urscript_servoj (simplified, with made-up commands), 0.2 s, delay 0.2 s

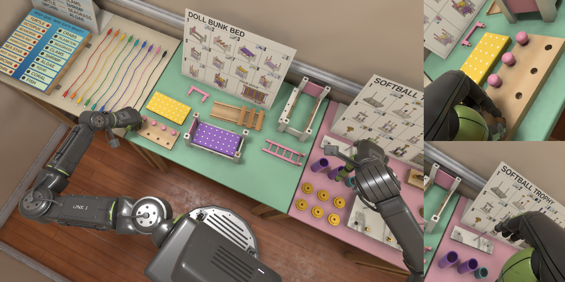R joints 113 38 -76 105 -100 98 -115, 476 -129 1091, 0 0 -100, 100 0 0, 96, tips 15 -12 123, 21 106 124, 4 106 125, -13 107 122, -28 104 102. L joints 95 125 -105 108 109 -52 -45, 240 544 797, -1 0 -100, -95 31 1, 0, tips 15 -37 124, 16 -57 126, 6 -44 71, -10 -40 63, -21 -39 57. Torso joints 307. Base. Camera 108 64 1829, 24 19 -95, 59 -80 -1
right: servoj([1.9671, 0.6622, -1.3230, 1.8241, -1.7376, 1.7082, -2.0150])
right: rq_move(0)
right: set_thumb([0.015, -0.012, 0.123])
right: set_index([0.021, 0.106, 0.124])
right: set_middle([0.004, 0.106, 0.125])
right: set_ring([-0.013, 0.107, 0.122])
right: set_little([-0.028, 0.104, 0.102])
left: servoj([1.6650, 2.1830, -1.8387, 1.8838, 1.9017, -0.9057, -0.7883])
left: rq_move(255)
left: set_thumb([0.015, -0.037, 0.124])
left: set_index([0.016, -0.057, 0.126])
left: set_middle([0.006, -0.044, 0.071])
left: set_ring([-0.010, -0.040, 0.063])
left: set_little([-0.021, -0.039, 0.057])
set_torso([0.307])
set_base([0.000, 0.000, 0.0000])

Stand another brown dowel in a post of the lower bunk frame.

left: servoj([1.6576, 2.1847, -1.8097, 1.8894, 1.9048, -0.9240, -0.7761])
left: set_thumb([0.016, -0.045, 0.122])
left: set_index([0.017, -0.048, 0.123])
left: set_middle([0.007, -0.044, 0.066])
left: set_ring([-0.010, -0.040, 0.058])
left: set_little([-0.021, -0.040, 0.053])
set_base([0.000, 0.000, 0.0001])
